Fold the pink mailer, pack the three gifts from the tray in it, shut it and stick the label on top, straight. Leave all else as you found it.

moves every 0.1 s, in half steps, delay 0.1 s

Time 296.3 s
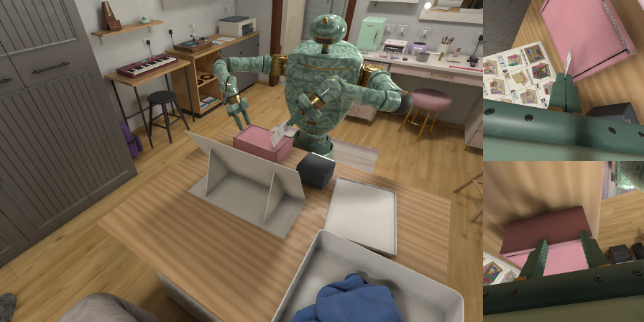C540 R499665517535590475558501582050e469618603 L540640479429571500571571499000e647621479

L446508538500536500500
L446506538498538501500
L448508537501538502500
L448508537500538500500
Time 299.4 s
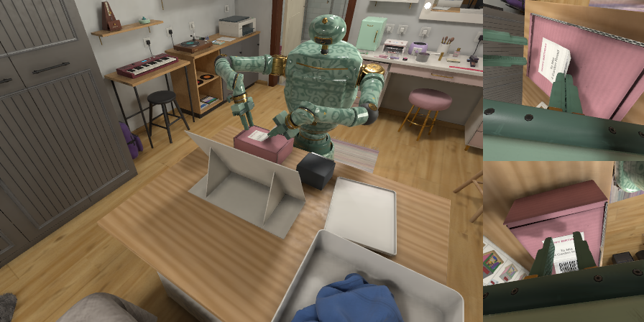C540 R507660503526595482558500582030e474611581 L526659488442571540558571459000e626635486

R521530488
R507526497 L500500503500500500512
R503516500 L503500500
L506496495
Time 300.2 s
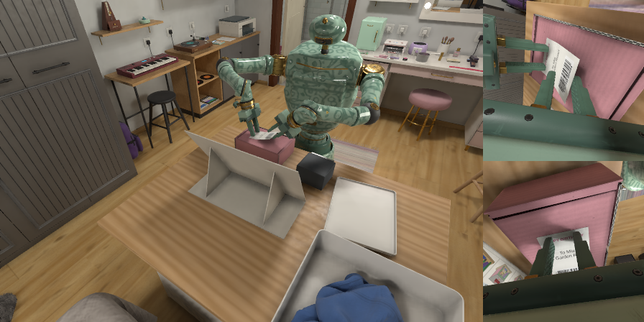C540 R511665500525595481558501582030e474613579 L529655486442571540558571459030e630632484

R500502503 L556452468e543466483
R506492498 L557468469502502499540e548474487
R529492479 L567472469502502499540
R552498463 L578470463500500500540
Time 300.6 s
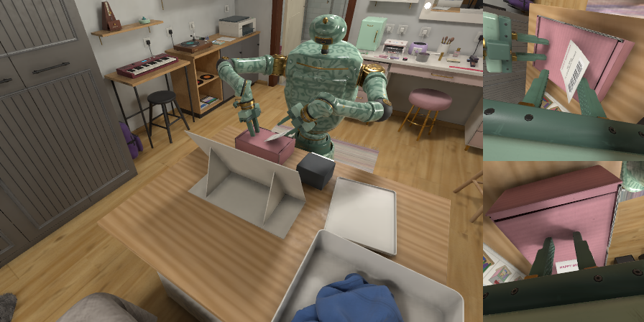C540 R512664499525595482558500582030e476612577 L541645478442571541558571459070e640628480

R543510471 L584468461500500500540
R520518489 L580470462
R501516502 L564474472
R500510503 L547482478
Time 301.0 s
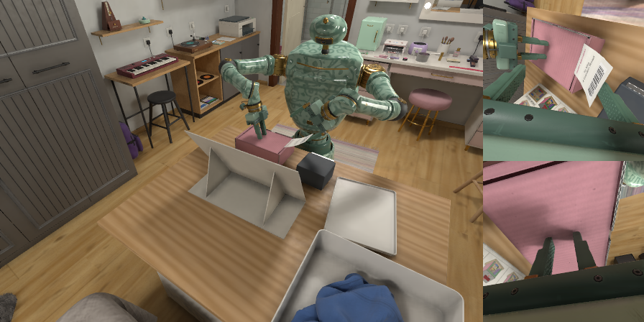C540 R519665494525595482558501582030e478613572 L558638471442571540558571459110e652625478

R498502504 L526494487
R503492500
R529492482
R552496463 L500500503
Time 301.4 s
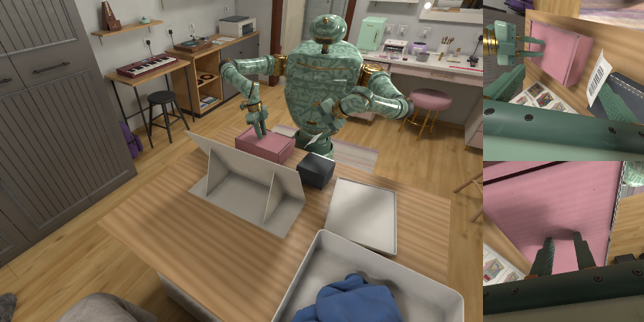C540 R519664494525595482558500582030e479612570 L563637468442571541558571459110e654625478

R543512471
R517518489
R501514502
R500512503
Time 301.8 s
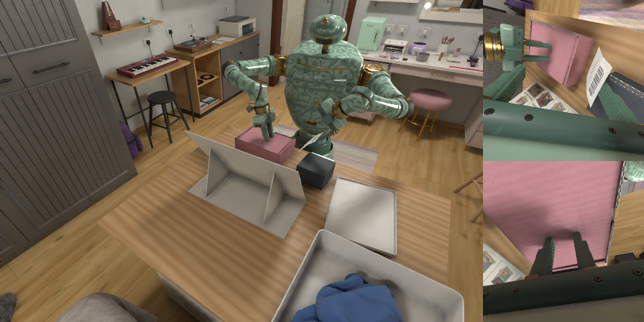C540 R526665489525595482558500582030e482612565 L563636468442571541558571459110e654625478

hold
hold
R495494507 L500502500500500500482
R489478512500500497500 L500502500500500500460
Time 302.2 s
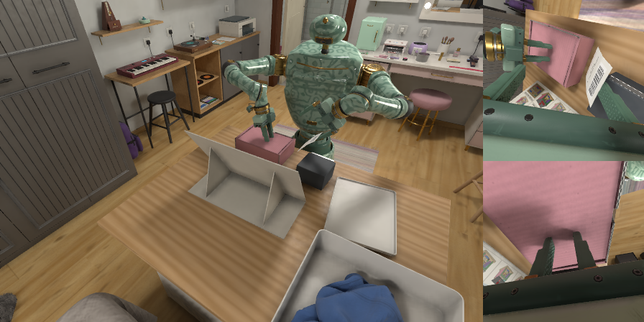C540 R526665489525595481558501582030e482612565 L563637468442571541558571459109e654625478

R473470521 L500500500500500500470
R461474534498500497500 L500500503500500500470
R451488542
R448496541499500496500e474494554 L500502503500500500474
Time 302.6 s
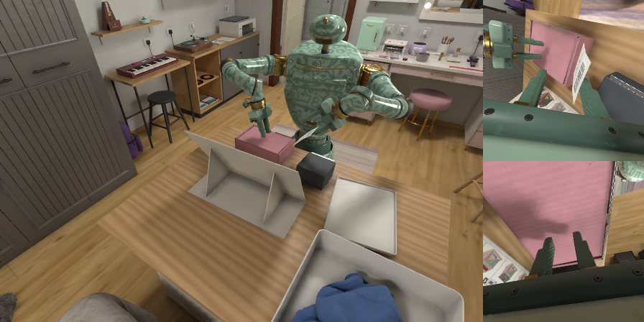C540 R520659494527594480558501582030e477611573 L563636468442571541558571459040e653625478

R447500542
R448500541499500498500 L501500502500500500486
R450500543499500498500
R451500542499500498500
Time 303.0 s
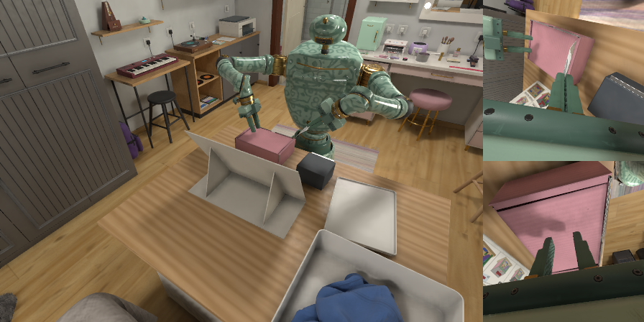C540 R509659502529594479558500582030e473611585 L563636468442571541558571459000e653625478

R459500535499500498500
R470502524499500498500
R484502512
hold
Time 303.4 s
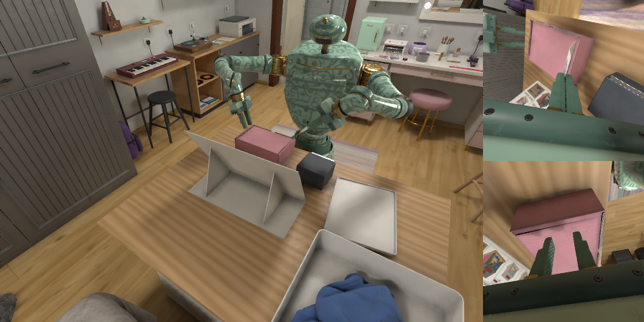C540 R501659508530593478558501581030e471612592 L562636468442571541558571459000e653625478

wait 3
R501500502
hold
R501500502
hold
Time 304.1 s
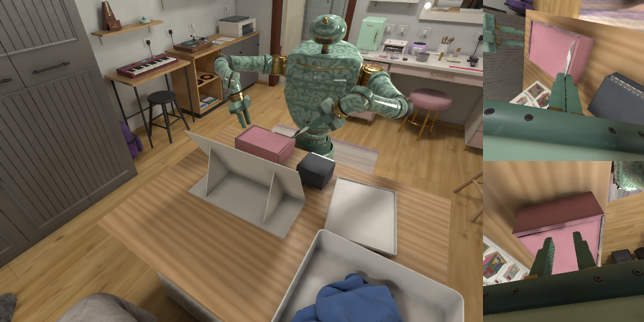C540 R501658509530593478558500581030e471612592 L562636468442571541558571459000e653625478

hold
L474504516498500501500
L445508531497498502500e466496502
L419510547e450496504
L410510551497498502500e439494507
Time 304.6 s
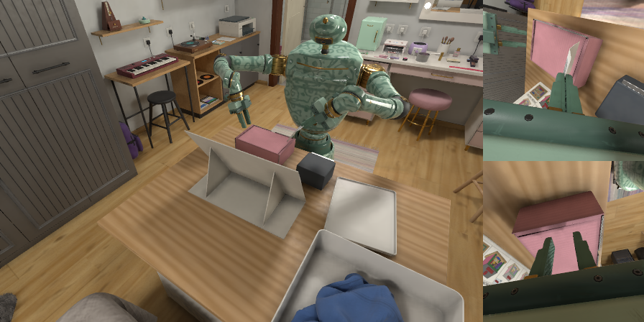C540 R501658509530593478558500581030e471612592 L553637474441571540557571459000e647624479

L406512555
L404510553497496502500
L406512555
L407512554497496502500
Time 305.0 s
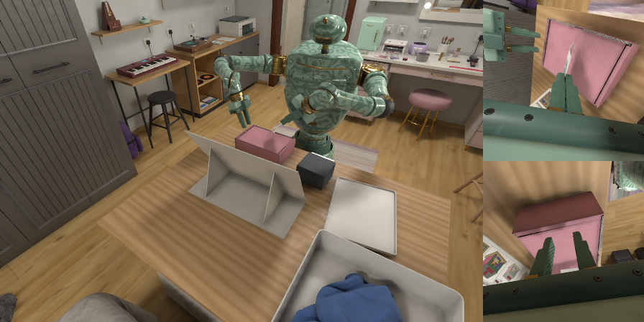C540 R501658509530593478558500581030e471612592 L533639485440571538557571459000e632624482

L419510547
L439510533497496502500
L476524512
L509540493
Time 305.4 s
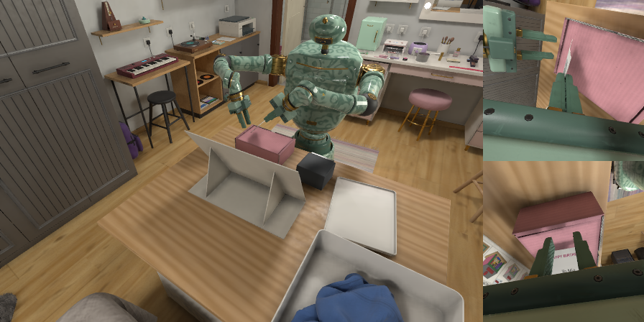C540 R501658509530593478558500581030e471612592 L520642492439571536558570458000e622625486

L528548480e531524488
L532546479
L531544481
L529542482
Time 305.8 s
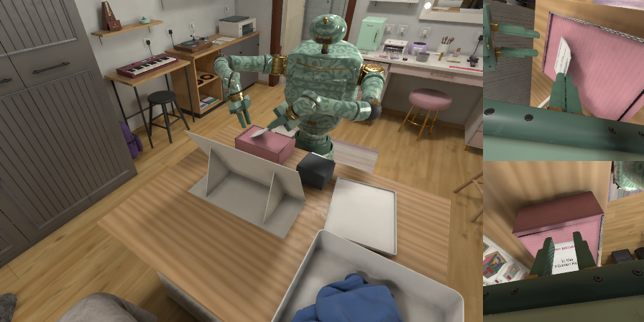C540 R501658509530593478558500581030e471612592 L526652488439571535557571459000e628631484

L522534485
L514528492
L507516497
hold
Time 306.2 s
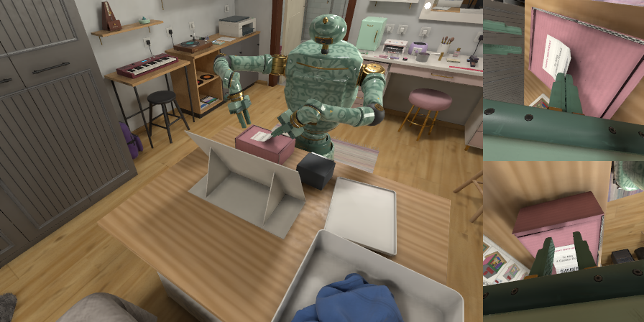C540 R501659509530593478558500581030e471612592 L529657485439571535557571459000e631635484

hold
hold
hold
R526504474502500503500
R551508452505502506500
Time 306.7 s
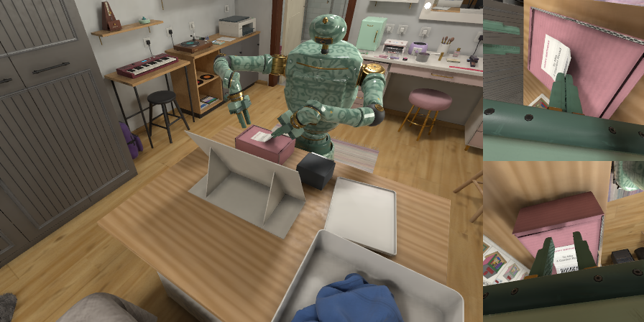C540 R502659507529593479558500581030e471612589 L529657485439571535558571459000e631635484

R565520443506502508500
R559528455503502507500 L502502499
R538528474501500504500
R517522489
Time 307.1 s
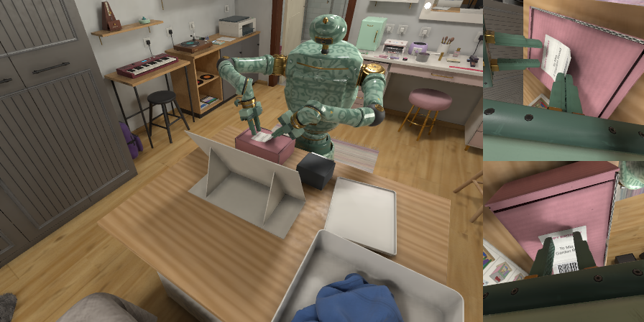C540 R514663497525595482559500581030e476612576 L529657485439571535557571459000e631635484

R503518498
R501514502
R501514502
L501502502500502500513
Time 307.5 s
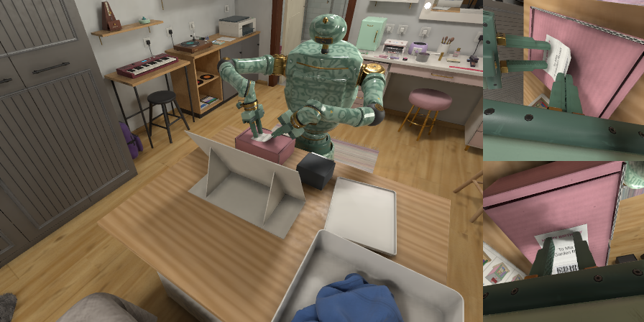C540 R514664497524595481559501581030e476613575 L529657485438571535557571458000e631635484

hold
L500502500
hold
hold
